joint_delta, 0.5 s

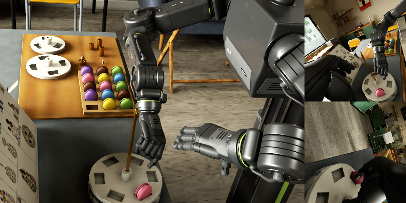R joints 66 11 -89 101 65 -48 -32, 390 166 94, 34 16 -93, -41 91 1, 29, tips 12 11 105, 12 68 105, 6 36 62, -8 34 55, -18 32 49. L joints -49 69 69 114 128 -79 -34, 336 376 298, -3 -36 -93, -66 71 -25, 81, tips 13 10 103, 18 -89 104, 3 -90 105, -11 -90 102, -24 -88 86. Torso joints 775. Base. Camera 616 906 804, -24 -79 -57, -97 19 14

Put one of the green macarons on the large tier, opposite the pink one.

R495798517675625481493501t500499500i500500500m500500500r500500501l500500500 L500500500498500499498500 B500500500
